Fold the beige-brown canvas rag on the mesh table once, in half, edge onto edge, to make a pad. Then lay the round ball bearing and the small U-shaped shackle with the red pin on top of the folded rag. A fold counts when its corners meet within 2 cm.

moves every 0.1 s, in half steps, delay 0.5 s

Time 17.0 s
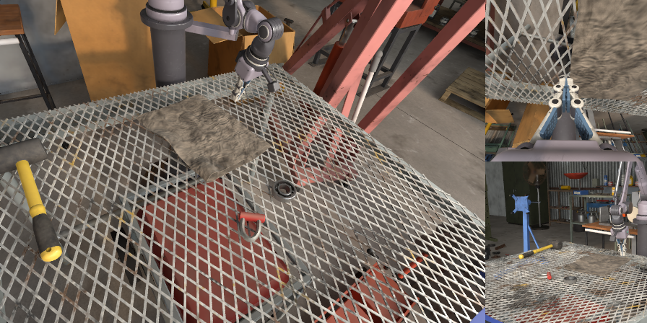C545 R514614434475594523432500427000

R545510400490500490516
R545516400488500489500
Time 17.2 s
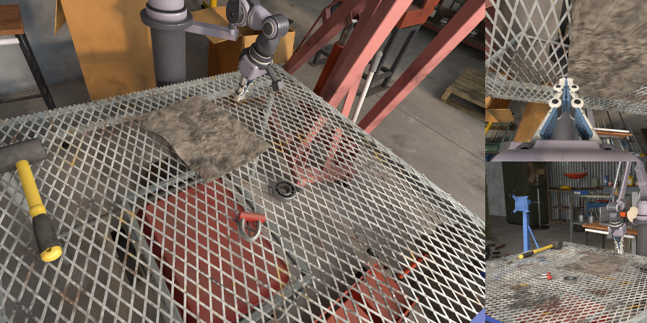C545 R518610427476594523432500427003

R544518399488500489518
R545518400488500489500
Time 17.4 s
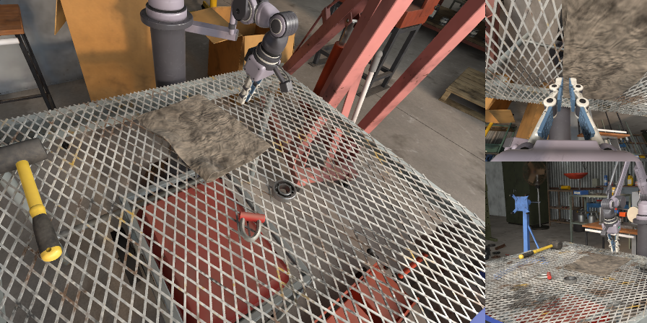C545 R523608416479596520432500427029

R545518400488500489518
R545518400489498487500
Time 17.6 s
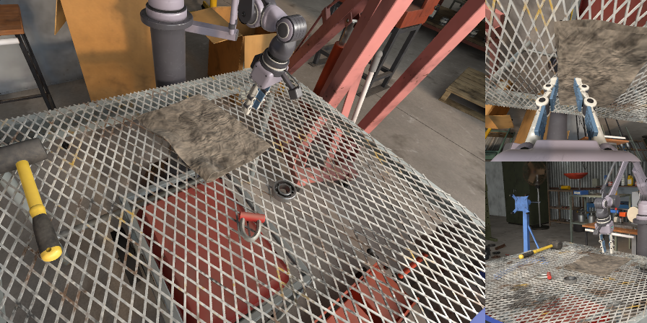C545 R527609408482597517432500427040

R544516401489498487516
R542516407490500490500
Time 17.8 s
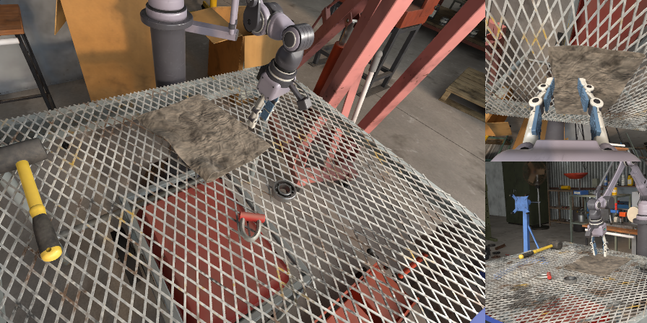C545 R532611397486598513432500427054

R539516416490500490506
R529512438
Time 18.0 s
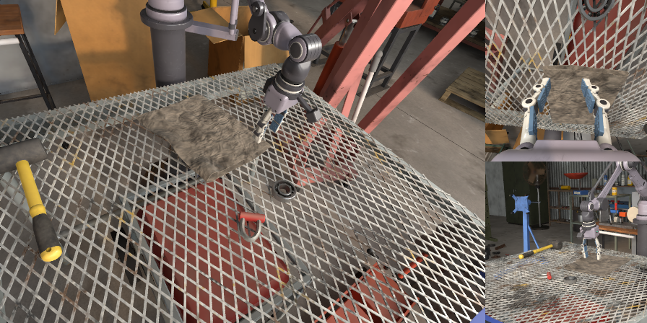C545 R537612386490599510432500427068

R518508462494500494500
R510504482
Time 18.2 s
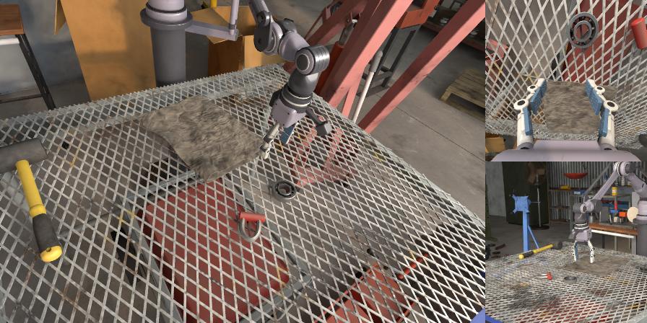C545 R542614375494600506432500426082

hold
hold
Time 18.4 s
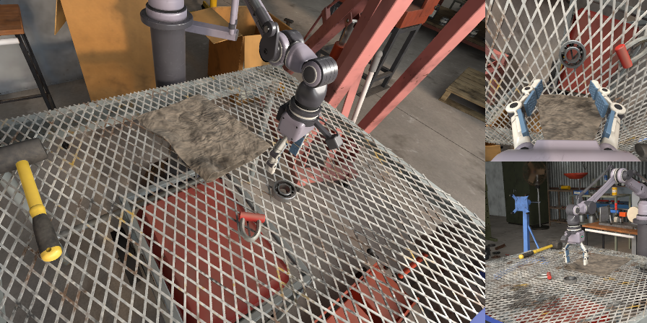C545 R546615366497600503432500426087

hold
R502512501
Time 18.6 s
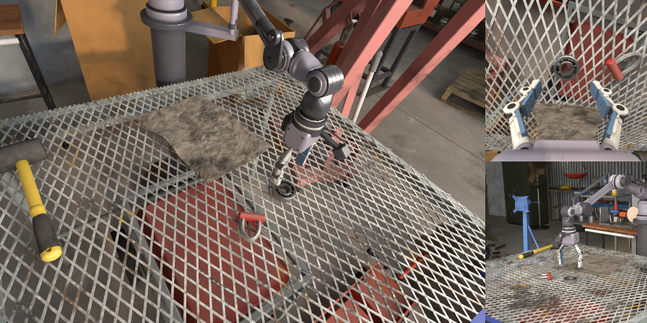C545 R548616361499600501432500426088

R502524501
R502540501
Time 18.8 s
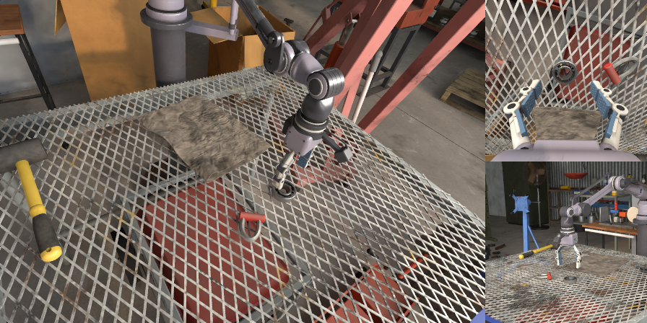C545 R548616361500600501432500426088

R502552501
R500550500
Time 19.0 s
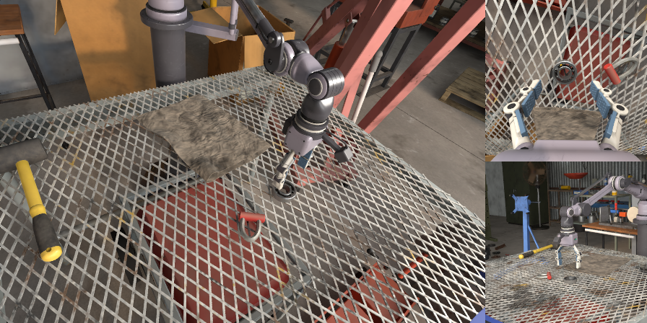C545 R548616361500600500432500426088

R500542500
R500532500
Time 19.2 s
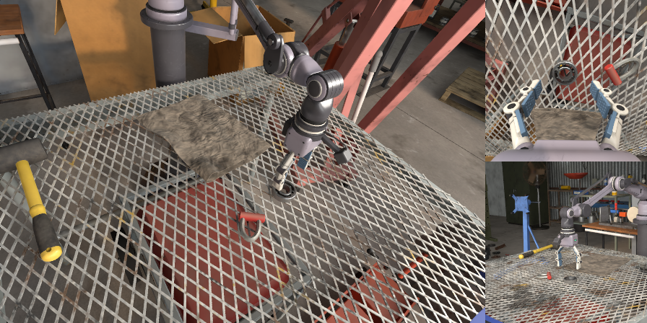C545 R549619361500600500432500426088

R500522500
R500512500
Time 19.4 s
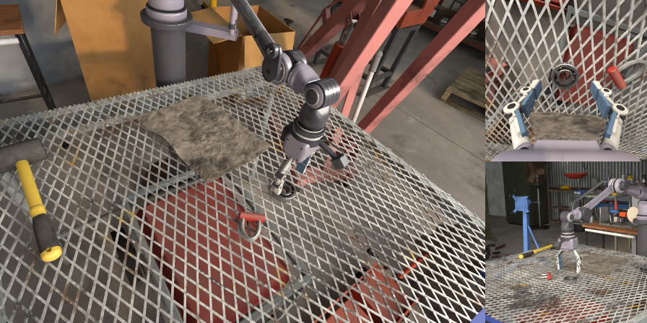C545 R549625361500600500432500426088

hold
hold
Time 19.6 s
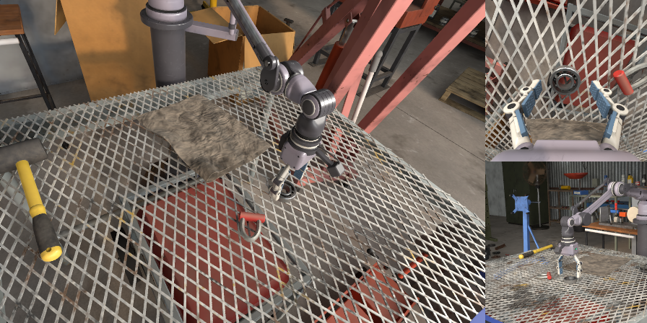C545 R549629361500600500432500426088

R500500500500500500461
hold
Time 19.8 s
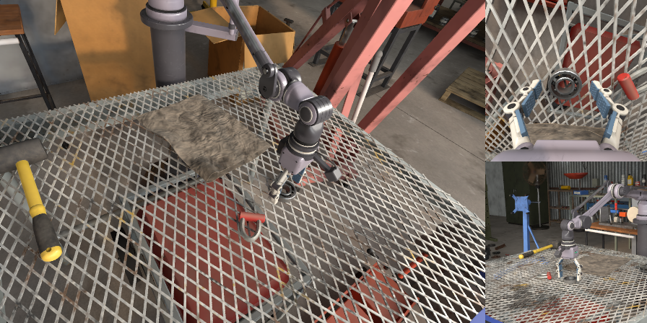C545 R549632361500600500432500426088

hold
hold
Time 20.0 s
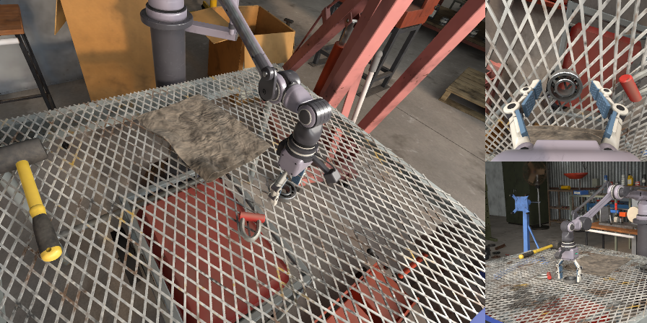C545 R549632361500600500432500426088

hold
hold
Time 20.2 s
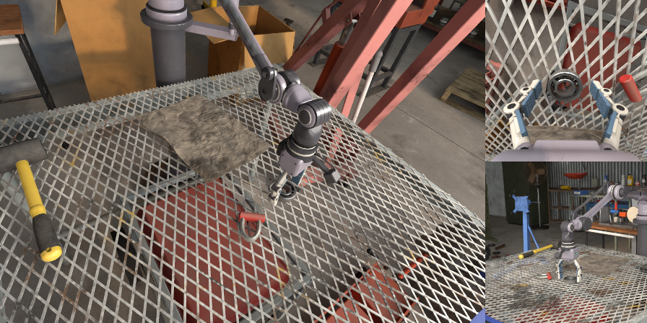C545 R549632361500600500432500426087

hold
hold
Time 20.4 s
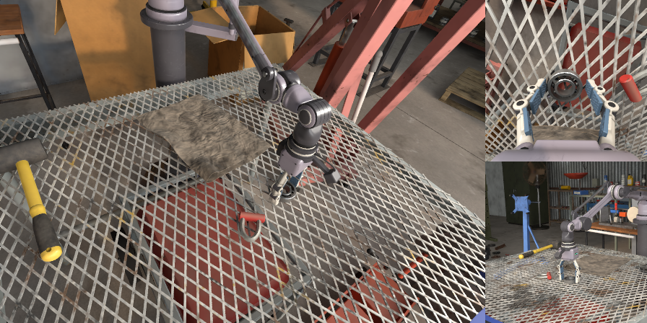C545 R549632361500600500432500426062

R500488500
R500474500
R497448501498500499500
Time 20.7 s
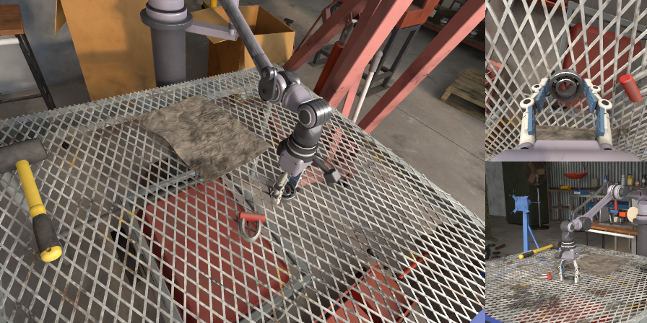C545 R549632361500600501432500426061

R490428506
R471426520500506500500
R449438536500512500500
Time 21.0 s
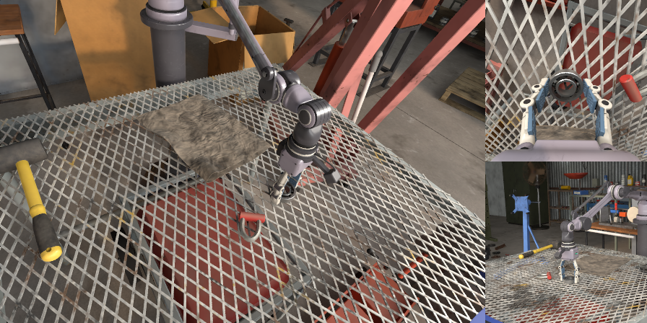C545 R549631361500600500432500426061

R429462548500516500500
R420484555500516500500
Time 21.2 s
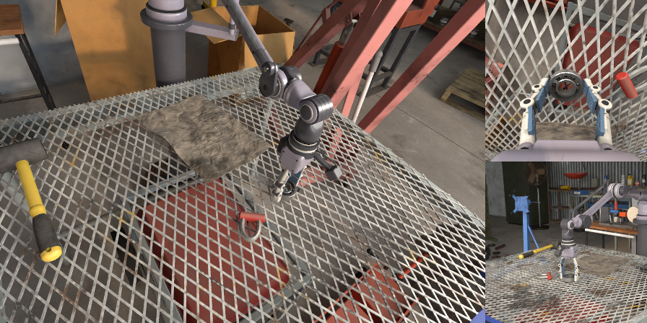C545 R549627361500600500432500426061

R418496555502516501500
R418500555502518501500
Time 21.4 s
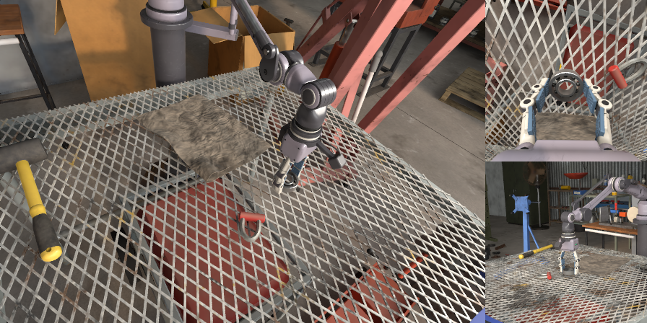C545 R546618363500600500431500428061

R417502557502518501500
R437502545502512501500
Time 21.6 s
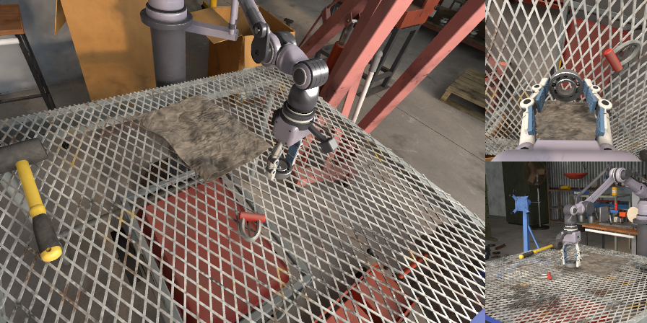C545 R536614369501600499426500433061

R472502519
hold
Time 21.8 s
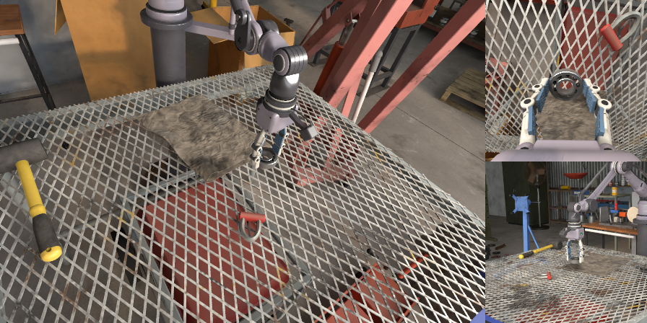C545 R527613376501600499422500438049

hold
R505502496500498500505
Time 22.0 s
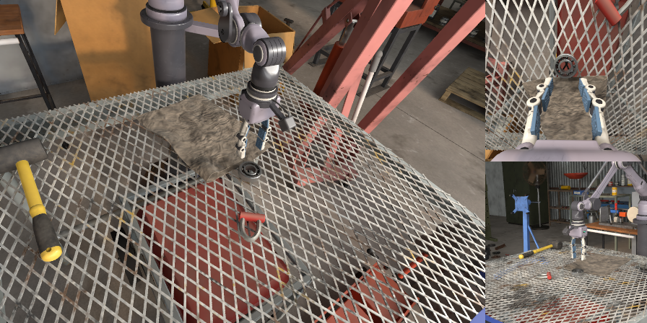C545 R520614380501600499419500442049

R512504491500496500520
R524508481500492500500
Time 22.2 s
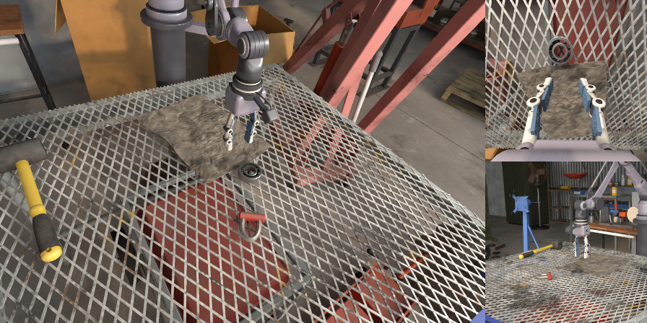C545 R516614383501600499417500444049

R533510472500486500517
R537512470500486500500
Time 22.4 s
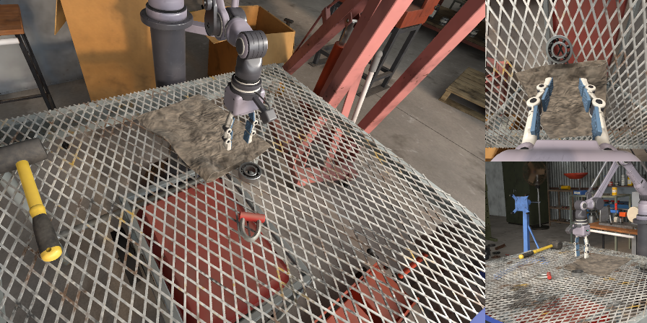C545 R516614383500600500417500444049

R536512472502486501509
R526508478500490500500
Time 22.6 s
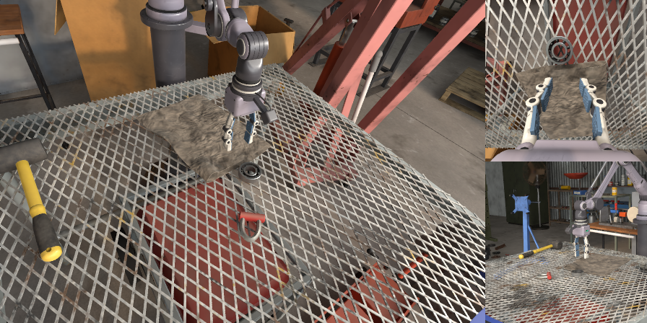C545 R517614382501600499418500443066

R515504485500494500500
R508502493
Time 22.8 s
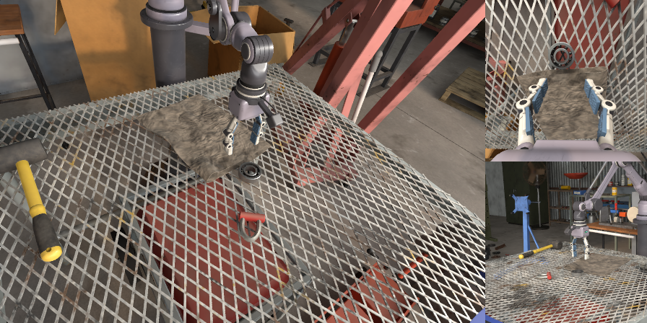C545 R521615379500600500421500439079

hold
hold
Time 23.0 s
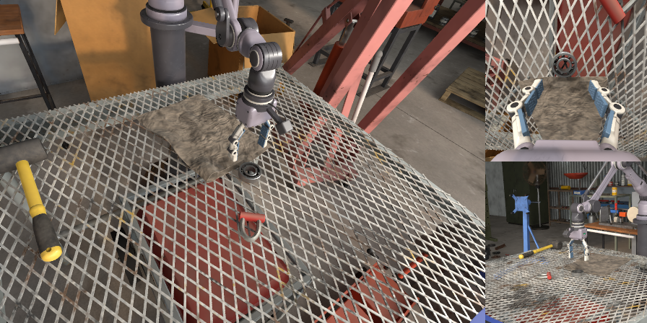C545 R525617375500600500425500434088

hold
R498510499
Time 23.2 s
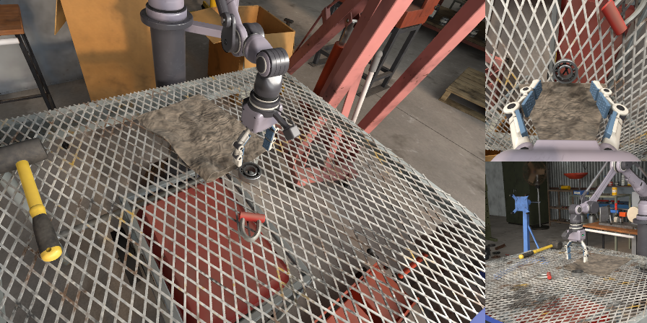C545 R527617374500600500426500432088

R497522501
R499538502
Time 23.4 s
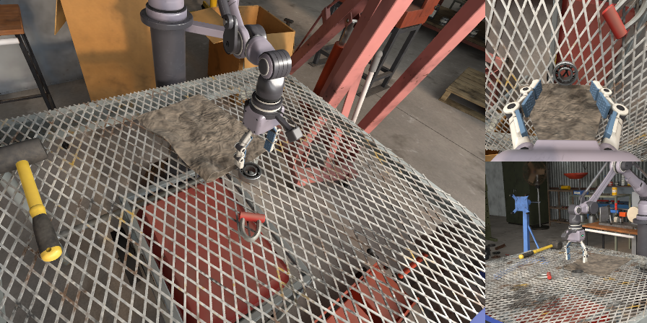C545 R527617374500600500426500432088

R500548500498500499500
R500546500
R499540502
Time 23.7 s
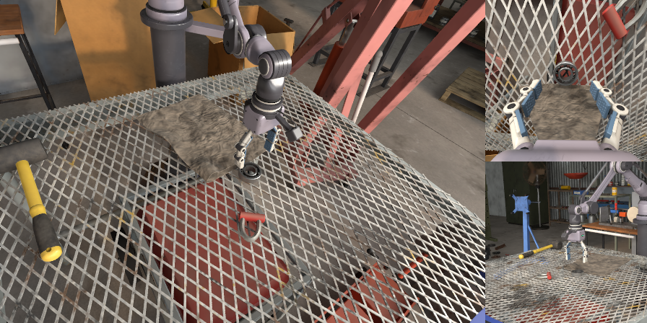C545 R527618374500600500426500432088

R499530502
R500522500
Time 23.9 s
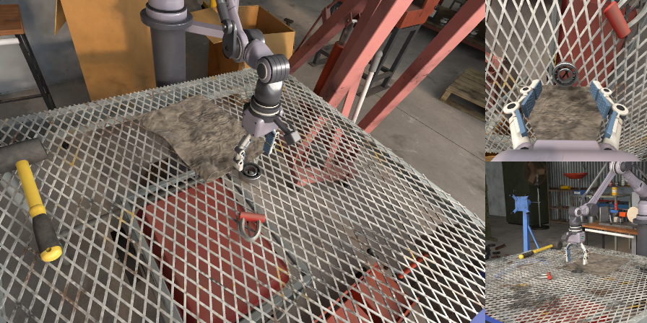C545 R527622374500600500426500432088

R500512500
hold
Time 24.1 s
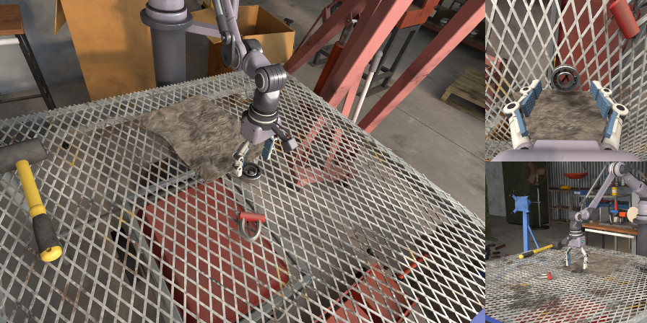C545 R527627374501600500426500432088

hold
R500500500500500500460
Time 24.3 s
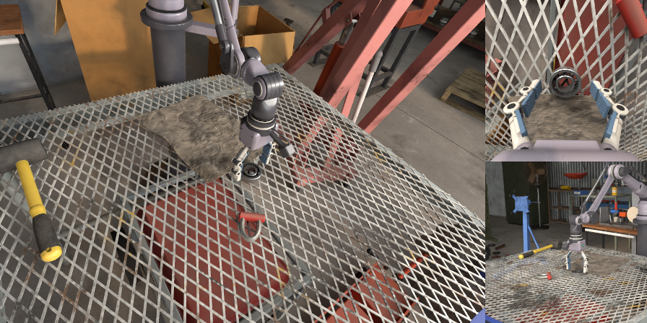C545 R527631374501600499426500432088

hold
hold
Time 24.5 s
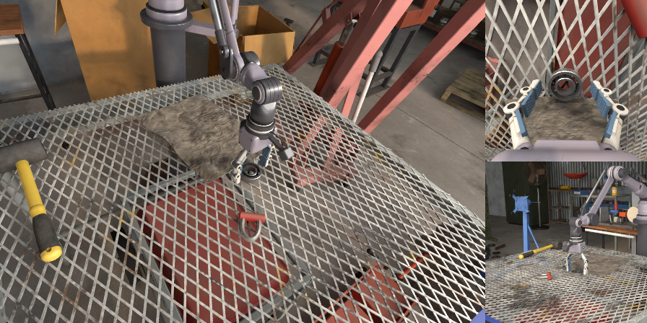C545 R527632374501600500426500432088

hold
hold
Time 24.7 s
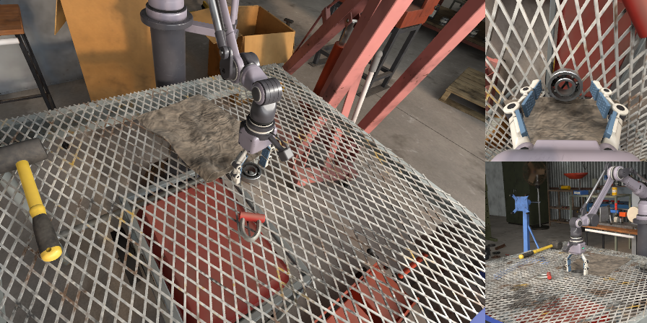C545 R527632374500600500426500432088

hold
R501488498
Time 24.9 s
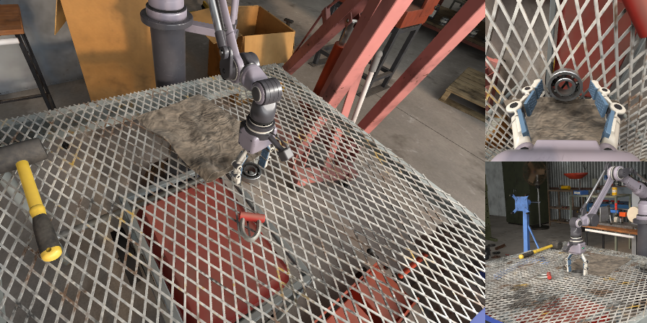C545 R527632374501600500426500432065

R500472500
R495446504501500503500
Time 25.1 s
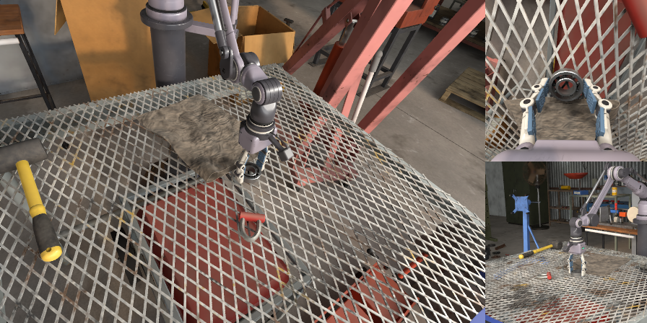C545 R527632374501600500426500432061

R486428513
R464432533502506501500
R441452550504512502500
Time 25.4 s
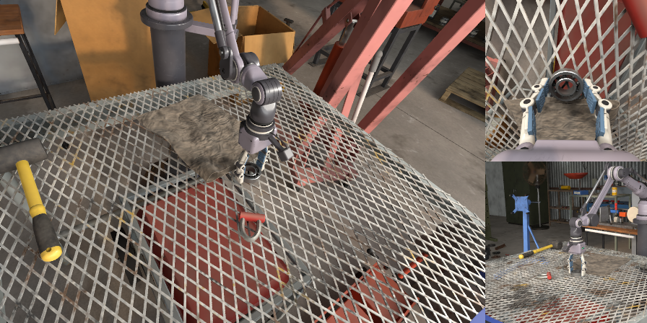C545 R527632374501600500426500432061

R428474561505514503500
R423490567505514503500
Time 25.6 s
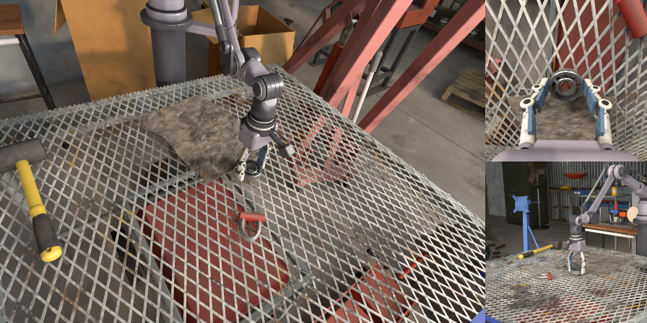C545 R526626374500600500426500432061

R422500569505514503500
R424506565505516503500
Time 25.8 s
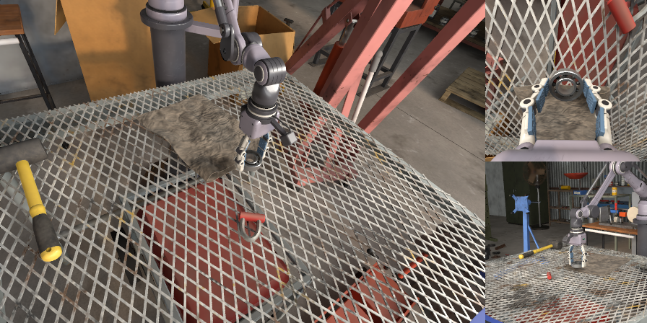C545 R523618378499600500425500434061

R435526556505512503500
R449548543504508502500
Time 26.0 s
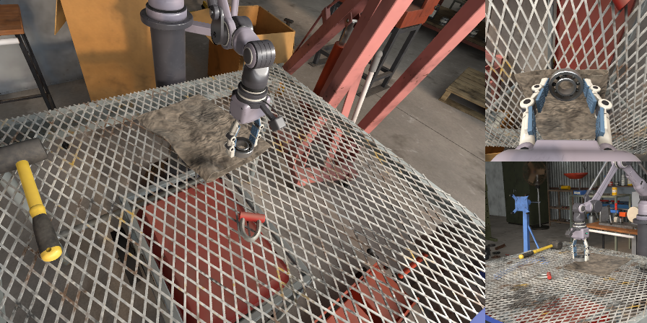C545 R515615384499600502422500438061

R471554523
R490550506502502501500
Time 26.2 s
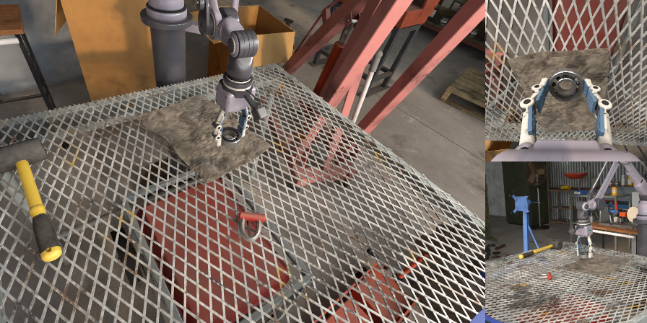C545 R506616392498600503418500442061

R500538500
R500526500502500501522
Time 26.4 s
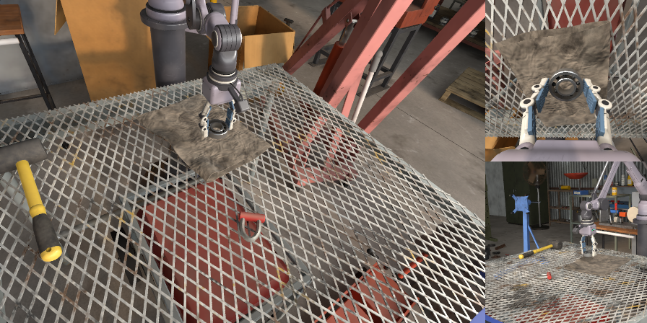C545 R497620399497600505415501447061

R502512501
hold
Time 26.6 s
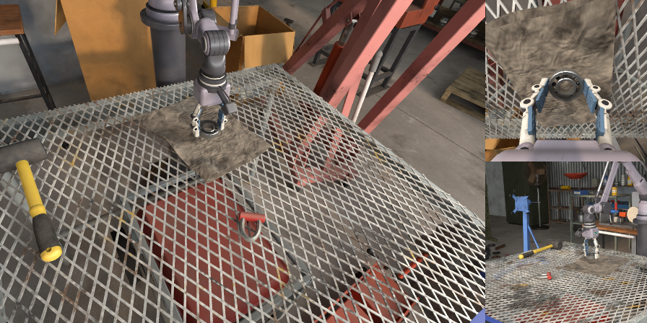C545 R495624401497600506415501448061

R501498498
hold
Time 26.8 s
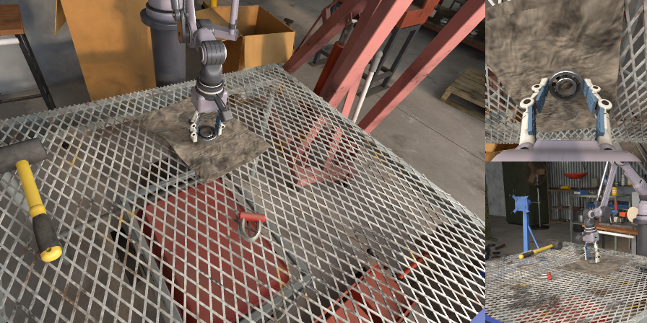C545 R495629401497600506414501448061

hold
R500500500
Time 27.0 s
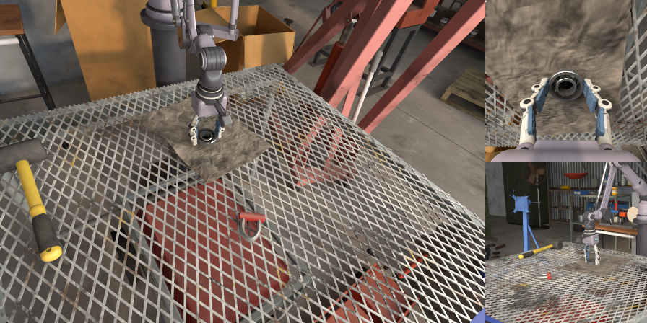C545 R495631401497600507414501448061

hold
hold
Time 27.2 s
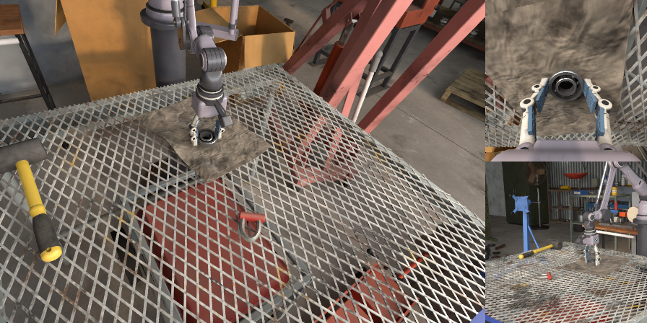C545 R495630401497600507414501448064

hold
R502490496
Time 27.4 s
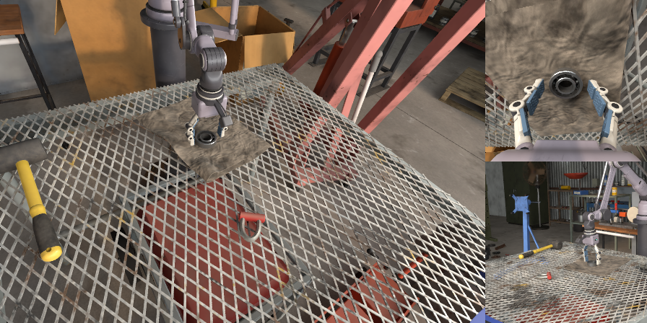C545 R495630401497600507414501448083

R506478489
R511458479
R517442468
R526440453497506501500
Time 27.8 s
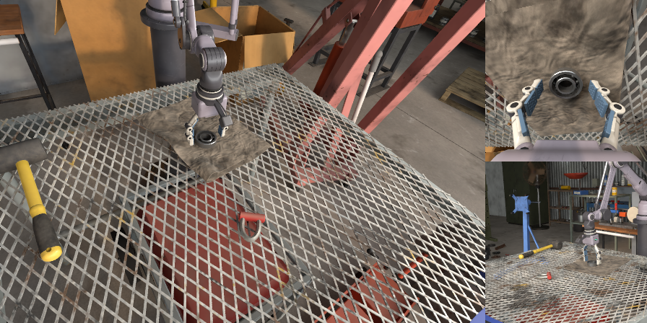C545 R495630401497600507414501448083

R533448436494512499500
R540466422492520498500
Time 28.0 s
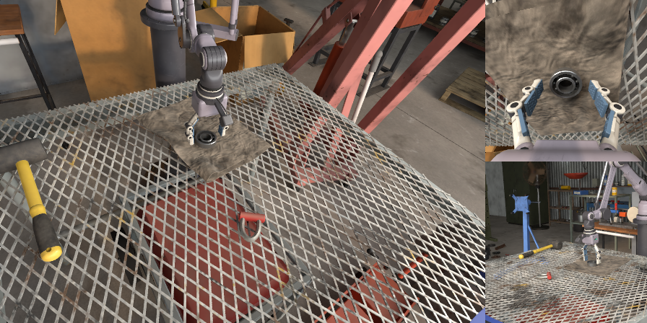C545 R496627399497600507414501448083

R543484416490526497500
R545496413488528498497
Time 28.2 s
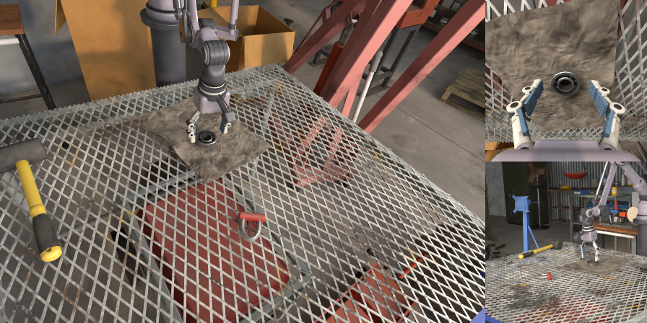C545 R497622397497600507414501448083

R546502411488528498500
R546504411488528498500
